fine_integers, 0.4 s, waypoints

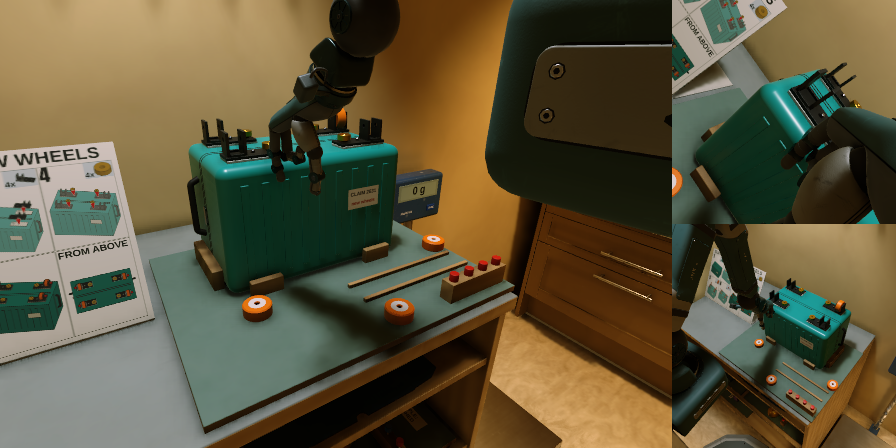R 504 27 231, 2 -6 -100, 99 11 2, 41, tips 15 9 125, 15 85 125, 6 44 75. Base. Camera 57 334 399, 69 -60 -41, -65 -76 1
50421,2671,23080,20614,22977,-413,4058,1485,877,12460,1498,8493,12545,649,4376,7453,0,0,0

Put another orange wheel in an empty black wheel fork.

51827,9905,9300,19592,24255,-180,4060,1482,888,12461,1501,8513,12546,650,4378,7464,4,0,-1
